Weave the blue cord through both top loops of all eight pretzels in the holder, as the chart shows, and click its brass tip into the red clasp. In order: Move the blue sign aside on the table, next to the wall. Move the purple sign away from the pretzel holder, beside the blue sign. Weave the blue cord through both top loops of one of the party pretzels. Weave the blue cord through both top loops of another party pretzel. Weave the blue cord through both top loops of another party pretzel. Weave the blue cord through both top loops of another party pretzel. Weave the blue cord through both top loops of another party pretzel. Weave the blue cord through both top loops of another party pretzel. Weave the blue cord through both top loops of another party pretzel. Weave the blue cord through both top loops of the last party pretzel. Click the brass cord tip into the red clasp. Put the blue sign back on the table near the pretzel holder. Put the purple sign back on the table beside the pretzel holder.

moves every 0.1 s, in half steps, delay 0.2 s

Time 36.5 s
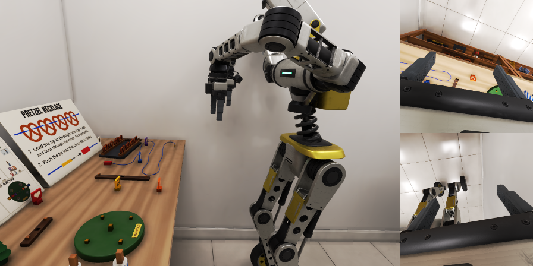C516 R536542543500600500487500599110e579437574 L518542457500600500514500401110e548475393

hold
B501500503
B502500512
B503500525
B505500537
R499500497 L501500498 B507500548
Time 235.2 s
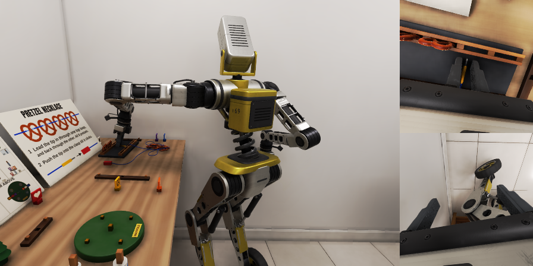C516 R600639548501600500527500404110e621567482 L392603534474597501504501600017e419523468

L537502498499500465500
L535502499498500471500
L522502500498500484500
hold
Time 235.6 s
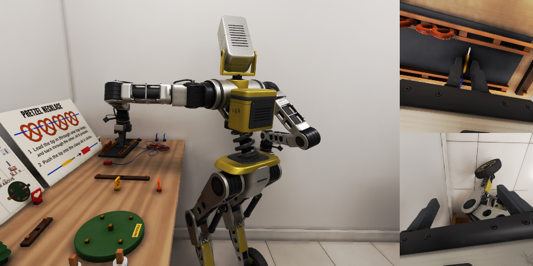C516 R600639548501600500527500404110e621567482 L398603534493600501504500600017e419524468

hold
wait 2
L505502498
L510502497
L507502498
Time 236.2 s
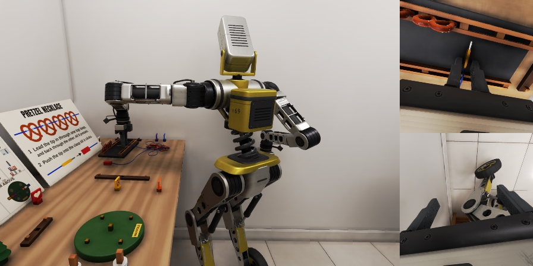C516 R600639548501600500527500404110e621567482 L400603534500600500504500600017e419524468

L502500501500500500482
hold
hold
hold
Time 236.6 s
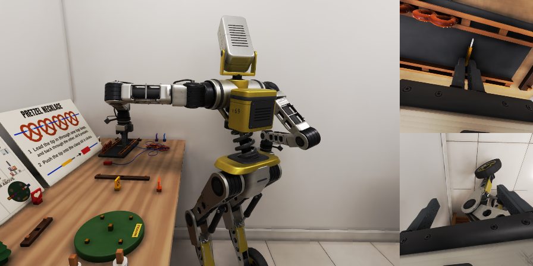C516 R600639548501600500527500404110e621567482 L402603533499600500504500600007e419524468

L500498500500498500500
L500482500500486500500
L498468499500468500500e498486493
L488468497500436500500e502484494
L479480498501408498500e501490498
L477490498500392500500e500498500
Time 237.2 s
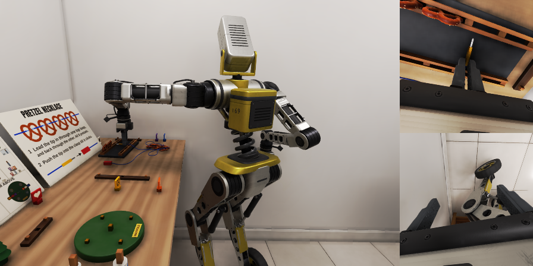C516 R600639548501600500527500404110e621567482 L401600533499600500492500600006e419523467

L479494498500386500500e501496503
L479498498500384500500e500496506
L477500499500384500500e500502506
L477500499502384501500e500500506
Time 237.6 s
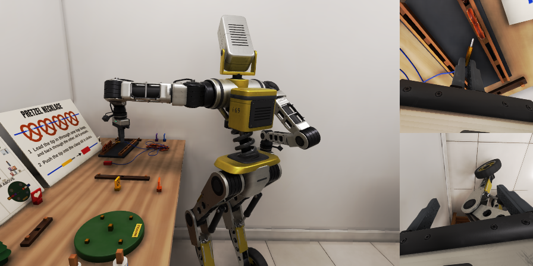C516 R600639548501600500527500404110e621567482 L397597533500600500432500574006e419522467

L474500501504384500500e499502504
L469498503508384501500e500502500
L464500503507384503500e500498504
L459496505508388507500
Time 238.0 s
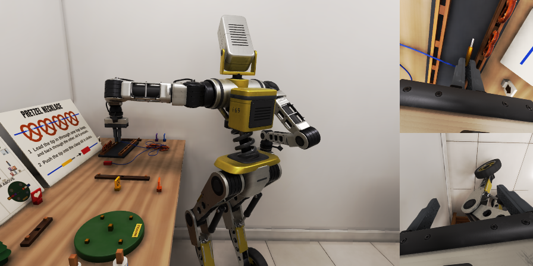C516 R600639548501600500527500404110e621567482 L391596533499600501401500484006e419522468

L452494507509392510500
L446490507508400512500
L443488503506410513500
L448492490502436511500e502496516
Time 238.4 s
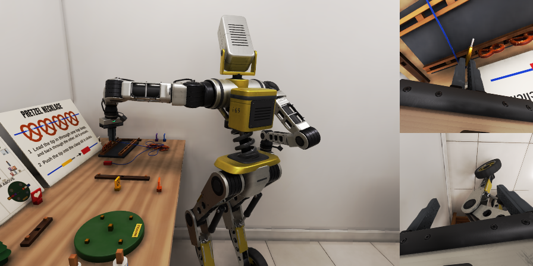C516 R600639548501600500527500404110e621567482 L384596534493600504438499421006e419522470

L457496472502464507500e500494500
L475498460501484503500
L492500456
L500500468
